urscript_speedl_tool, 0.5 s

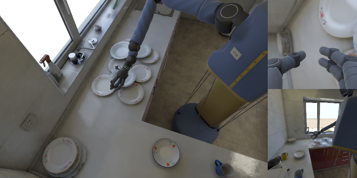R -181 1109 681, -54 64 -54, 45 77 45, 31, tips 0 -28 177, 15 26 178, -15 26 178. Base. Camera 1253, -2 86 51, 100 2 0

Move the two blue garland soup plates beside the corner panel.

speedl(in_tool([-0.001, 0.000, 0.000, 0.00, 0.00, 0.00]), a=5)
rq_move(203)
set_thumb([0.000, 0.000, 0.000])
set_index([0.000, 0.000, 0.000])
set_middle([0.000, 0.000, 0.000])
set_base([-0.144, 0.186, -0.511])
